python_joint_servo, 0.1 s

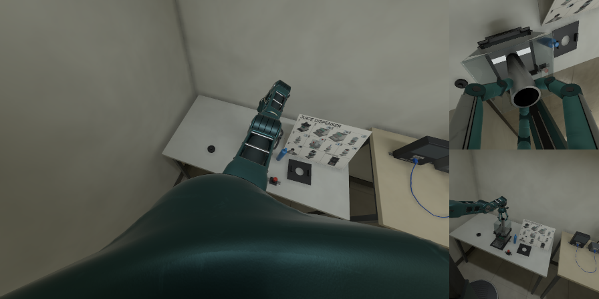R joints 33 60 28 19 -72 128, 566 -310 320, -27 -7 -96, -92 -26 28, 45, tips 0 -30 152, 26 15 152, -27 16 152. Torso joints 836. Base. Camera 97 -10 992, 47 -7 -88, -15 -99 0
arm.servo_j([0.575, 1.046, 0.481, 0.326, -1.262, 2.232])
arm.gripper.move(0.045)
arm.move_thumb(0.000, -0.030, 0.152)
arm.move_index(0.026, 0.015, 0.152)
arm.move_middle(-0.027, 0.016, 0.152)
torso.move(0.836)
base.move(0.000, 0.000, 0.000)

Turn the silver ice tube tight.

arm.servo_j([0.574, 1.017, 0.542, 0.149, -1.163, 2.755])
arm.gripper.move(0.030)
arm.move_thumb(0.000, -0.016, 0.147)
arm.move_index(0.009, 0.005, 0.145)
arm.move_middle(-0.009, 0.007, 0.144)
